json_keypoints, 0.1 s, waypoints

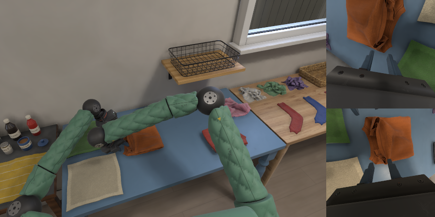R 715 114 861, 27 -49 -83, -6 -87 49, 38. L 857 108 862, -3 -50 -87, 6 87 -50, 38. Base. Camera -35 186 1714, 72 -29 -64, -38 -93 -1
{"right": {"points": [682.7, 173.0, 960.7, 717.1, 139.4, 847.0, 713.4, 88.7, 875.8]}, "left": {"points": [861.6, 167.7, 966.0, 859.2, 133.1, 847.6, 855.7, 83.2, 876.3]}, "base": [0.0, 0.0, 0.000]}

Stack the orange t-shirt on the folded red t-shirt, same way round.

{"right": {"points": [683.2, 159.4, 964.4, 717.4, 125.1, 850.3, 713.4, 71.6, 882.2]}, "left": {"points": [861.3, 153.8, 969.2, 859.0, 118.7, 850.3, 855.2, 65.2, 882.6]}, "base": [0.0, 0.1, 0.000]}
